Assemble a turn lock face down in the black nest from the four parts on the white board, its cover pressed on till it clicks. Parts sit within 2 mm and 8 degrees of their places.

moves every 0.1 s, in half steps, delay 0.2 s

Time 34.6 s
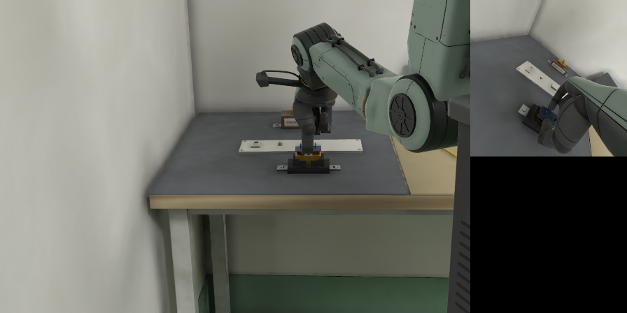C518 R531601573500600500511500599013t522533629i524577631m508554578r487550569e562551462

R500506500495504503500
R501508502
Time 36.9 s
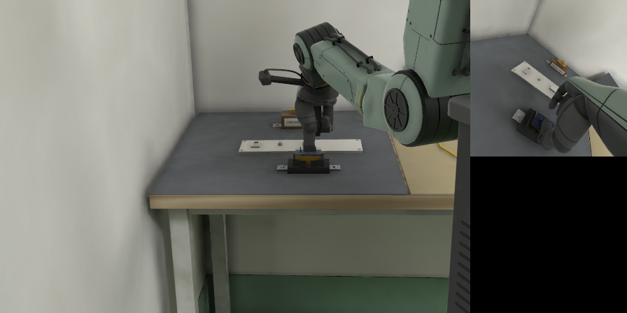C518 R533602578500600499511501599015t522533629i523580631m508552589r487548579e561551466

R499520498
R500526500
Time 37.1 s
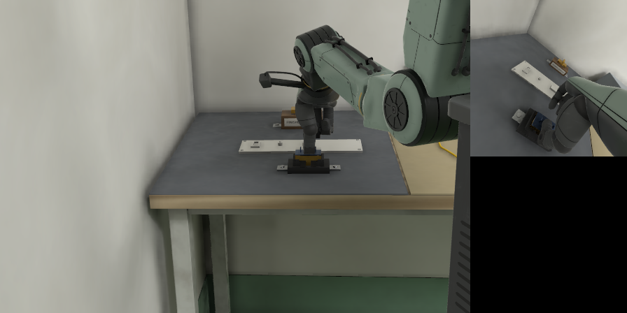C518 R533603578500600500511500599014t522533628i523580631m508552589r487549580e561551466

R500528500
R501526502t501499503
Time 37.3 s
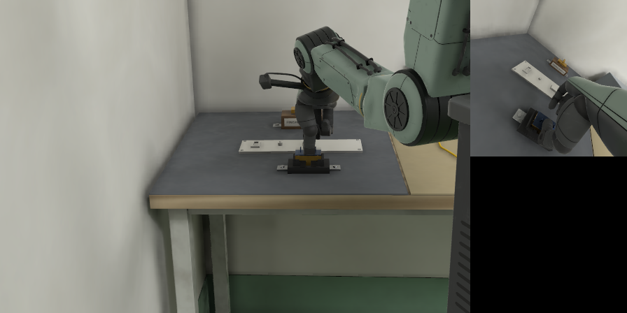C518 R532603578500600500511500599014t522533627i523580631m508552589r487548580e561551466

hold
hold
R501510502t502493504i499504499
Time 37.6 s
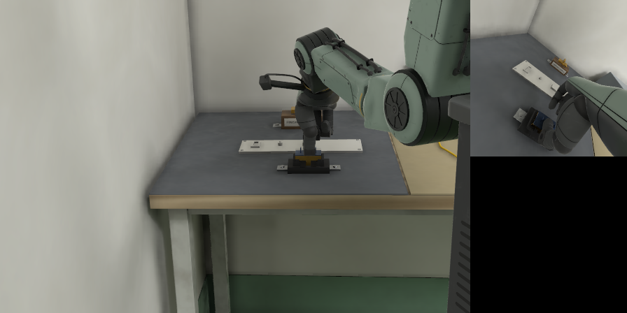C518 R532604578499600500511501599013t521534626i523580631m508552590r487548580e561551467

R501494502502500499500t502488506i499507500
R502478499504500500500t501484506i498510502
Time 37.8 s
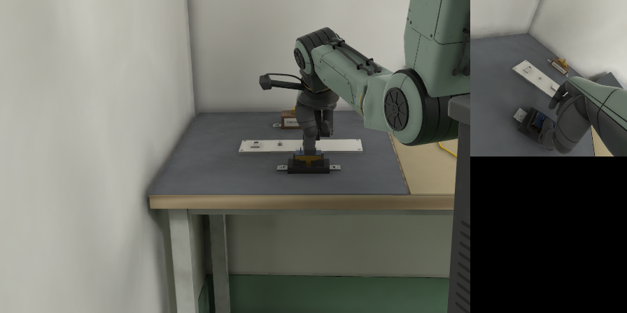C518 R532604578499600499511501599013t521534626i523580631m508552590r487548580e561551467

R502464495510500502500t502480509i498510507
R501454493520500504500t497487511i498509511
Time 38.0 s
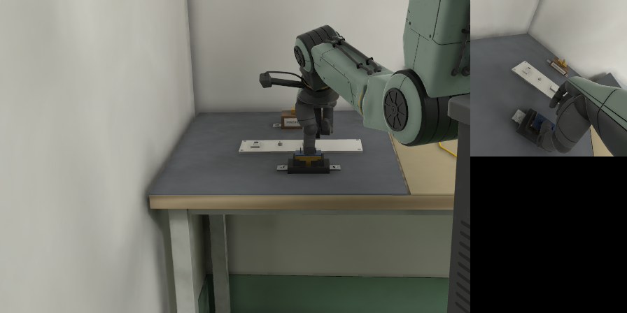C518 R533602578499600500511500599027t523523632i522587631m508552590r487548580e562551466

R501452493529500506500t496493513i498511516
R501452493533500509500t497497510i499511512
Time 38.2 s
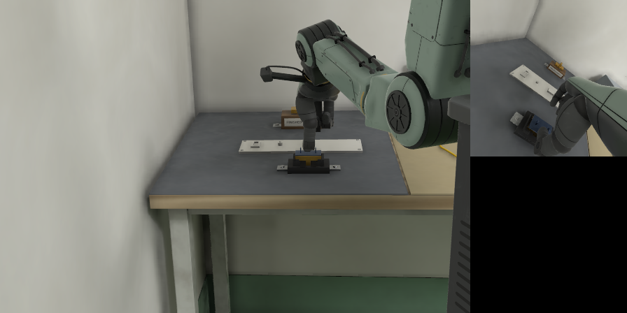C518 R533598578498600505511495599039t523515636i521592635m508552590r487548580e562551465

R502454495531500510500t500495506
R502454495531500510500t502496503i500506502
